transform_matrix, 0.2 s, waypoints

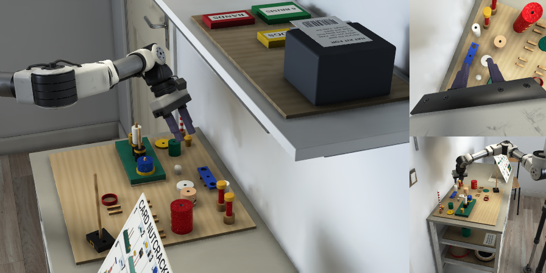R 822 -126 164, 29 -40 -87, -82 -58 0, 42. Base. Camera 351 -1685 1044, 28 83 -48, 95 -32 -1
matrix: 0.500 -0.817 0.288 0.822 -0.711 -0.577 -0.403 -0.126 0.495 -0.003 -0.869 0.164; gripper: 0.042
base: 0.000 0.000 0.000

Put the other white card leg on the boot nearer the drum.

matrix: 0.470 -0.839 0.275 0.850 -0.729 -0.544 -0.414 -0.169 0.497 -0.006 -0.868 0.148
